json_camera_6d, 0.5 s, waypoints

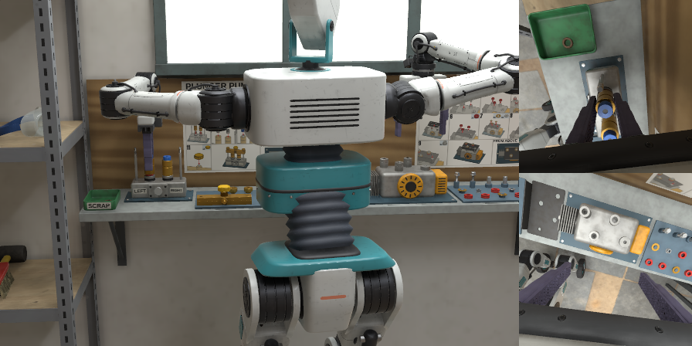R 478 -124 2150, 1 97 24, 98 -5 18, 128. L -343 -25 2255, 1 97 25, -6 -25 97, 32. Base. Camera 631, -1 -97 -25
{"right": {"position": [0.478, -0.124, 2.150], "rotation": [-0.185, -0.239, 0.953, 0.983, -0.052, 0.178], "gripper": 0.128}, "left": {"position": [-0.343, -0.025, 2.255], "rotation": [-0.998, 0.019, -0.052, -0.055, -0.245, 0.968], "gripper": 0.032}, "base": [0.000, 0.000, 0.000]}

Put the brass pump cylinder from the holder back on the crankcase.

{"right": {"position": [0.478, -0.124, 2.150], "rotation": [-0.185, -0.240, 0.953, 0.983, -0.052, 0.178], "gripper": 0.128}, "left": {"position": [-0.343, -0.019, 2.257], "rotation": [-0.998, 0.020, -0.052, -0.055, -0.246, 0.968], "gripper": 0.043}, "base": [0.000, 0.000, 0.000]}
